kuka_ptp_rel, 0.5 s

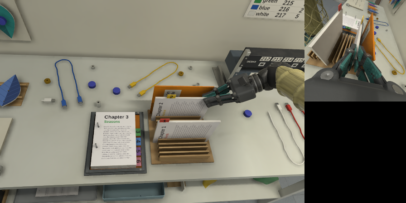R joints 104 16 43 61 1 -83 61, 833 -6 945, -55 61 -57, 75 67 0, 7. Torso joints 638. Camera 306 -67 1522, 53 29 -80, 60 -79 11

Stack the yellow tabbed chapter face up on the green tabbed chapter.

PTP_REL {A1 2.29, A2 0.36, A3 0.10, A4 0.77, A5 0.85, A6 -1.08, A7 1.19}
GRIP(0.0)
